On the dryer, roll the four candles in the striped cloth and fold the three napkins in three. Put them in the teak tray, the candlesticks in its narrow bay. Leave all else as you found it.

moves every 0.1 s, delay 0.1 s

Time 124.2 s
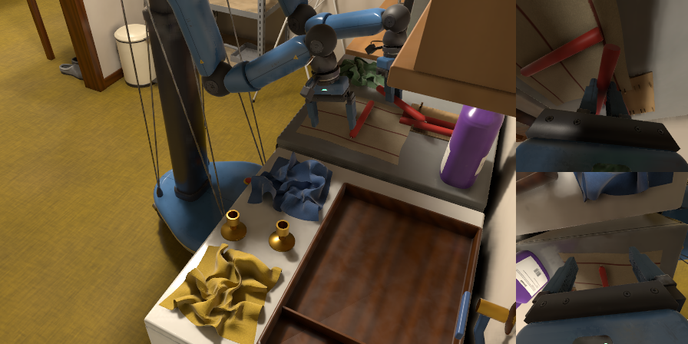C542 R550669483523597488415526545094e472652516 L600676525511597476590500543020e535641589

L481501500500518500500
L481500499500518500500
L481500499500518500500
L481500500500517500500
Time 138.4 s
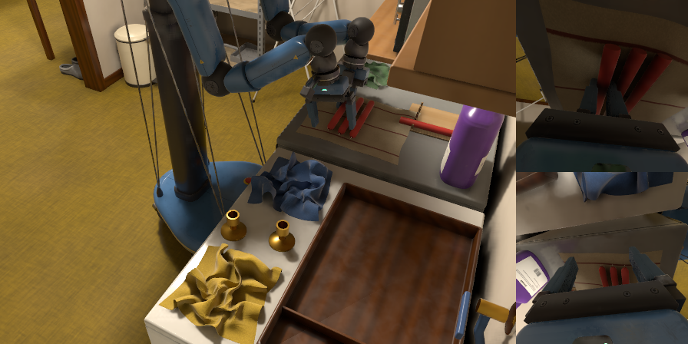C542 R550669483523597488415526545094e472652516 L566687531488597477588500453020e518651600

L500502500
L500502500
hold
L500502501
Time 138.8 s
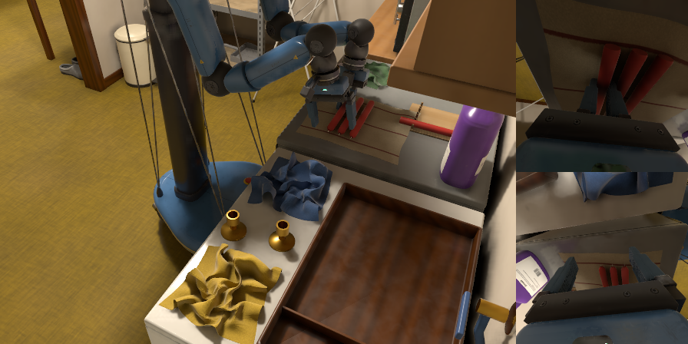C542 R550669483523597488415526545094e472652516 L566688531488597477588500453020e518651600

hold
hold
hold
L500500500500500500500
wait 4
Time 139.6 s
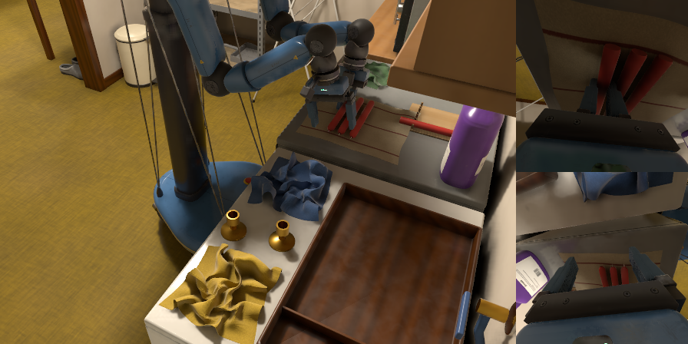C542 R549669483523597488415526545094e472652516 L566688531488596476588499453020e518651600

L500500500
hold
hold
hold
L500500500500500500510
L500500500500500500504
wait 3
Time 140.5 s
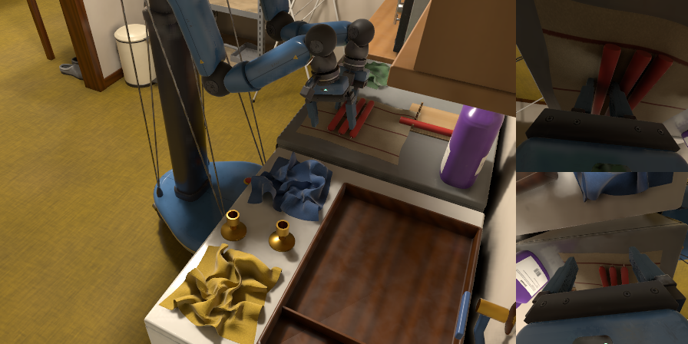C542 R550669483523597488415526545094e472652516 L566688531488596476588499453025e518651600

hold
hold
hold
hold
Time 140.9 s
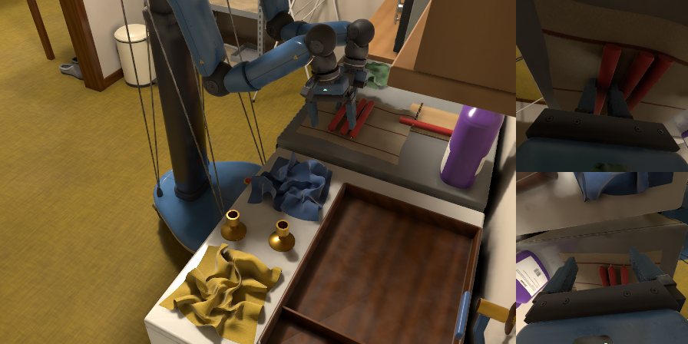C542 R550669483523597488415526545094e472652516 L566688531488596476588499453024e518651600

hold
L499493501
L499487501501499500500
L501482500501496500500
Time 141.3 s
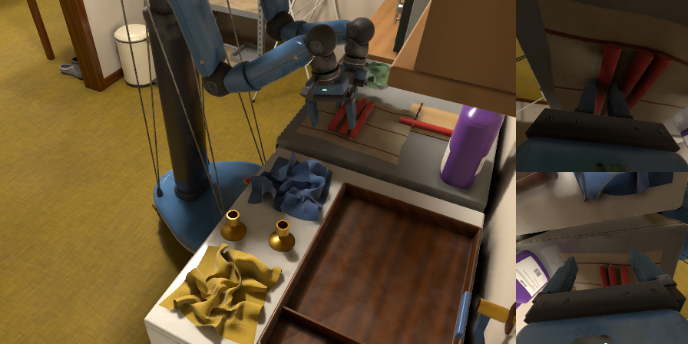C542 R550669483523597488415526545094e472652516 L566687531488597477589500454024e518651600

L504479498500492500500
L510480495500487500500
L516484493500484501500
L519490491500483500500
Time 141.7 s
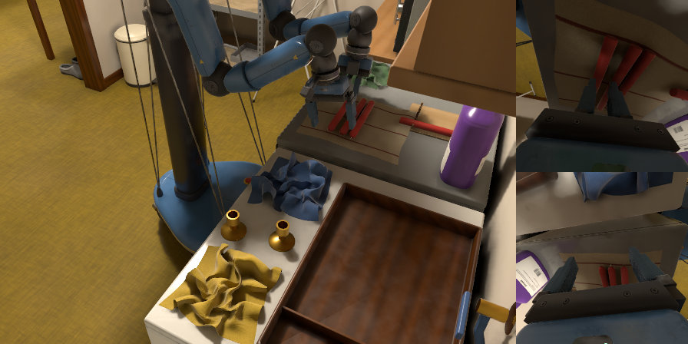C542 R549669483523597488415526545094e472652516 L569678530492597476595500467024e520650598

L520496491500482500500
L520499491500482500500
L520500491500482500500
L521499490500482500500
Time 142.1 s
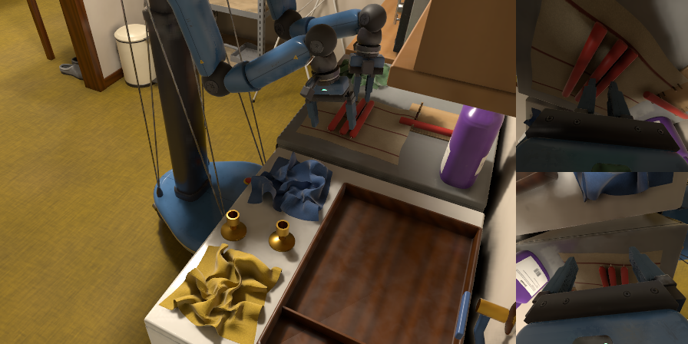C542 R550669483523597488415526545094e472652516 L578677526498597474600500494024e525647594

L522499490500482499500
L522500489500482499500
L523500489500483500500
L523499489500483500500
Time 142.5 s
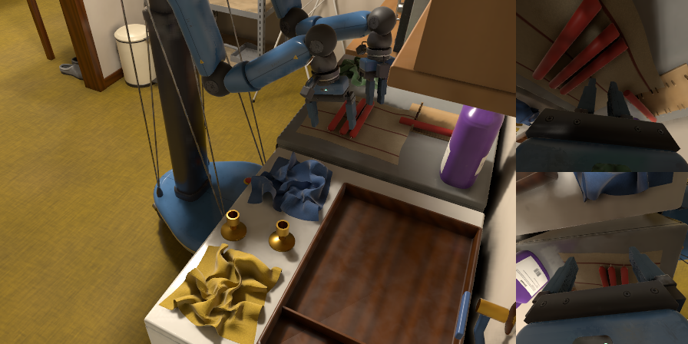C542 R550669483523597488415526545094e472652516 L587677521505597475598500521024e529644590

L524499489499482499500
L524499488499482499500
L524499489500482500500
L524499489500483500500
